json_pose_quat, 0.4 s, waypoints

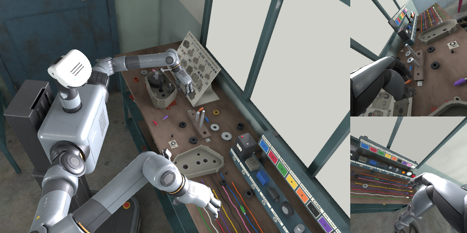R 517 -299 450, 0 0 -100, 100 0 0, 96, tips 17 -13 122, 29 106 123, 6 107 125, -18 107 121. L 443 522 137, 3 -2 -100, -85 53 -4, 28, tips 16 -24 124, 26 -69 125, 6 -69 125, -13 -41 66. Base. Camera 451 -707 1303, -2 66 -75, 99 9 5
{"right": {"position": [0.517, -0.299, 0.450], "rotation": [0.000, 0.707, 0.707, 0.000], "gripper": 0.096, "thumb": [0.017, -0.013, 0.122], "index": [0.029, 0.106, 0.123], "middle": [0.006, 0.107, 0.125], "ring": [-0.018, 0.107, 0.121]}, "left": {"position": [0.443, 0.522, 0.137], "rotation": [0.011, -0.483, 0.875, -0.016], "gripper": 0.028, "thumb": [0.016, -0.024, 0.124], "index": [0.026, -0.069, 0.125], "middle": [0.006, -0.069, 0.125], "ring": [-0.013, -0.041, 0.066]}, "base": [0.000, 0.000, 0.000]}

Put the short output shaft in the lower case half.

{"right": {"position": [0.517, -0.300, 0.450]}, "left": {"position": [0.525, 0.433, 0.131], "rotation": [0.013, -0.674, 0.738, -0.012], "index": [0.025, -0.069, 0.125], "ring": [-0.013, -0.040, 0.066]}}
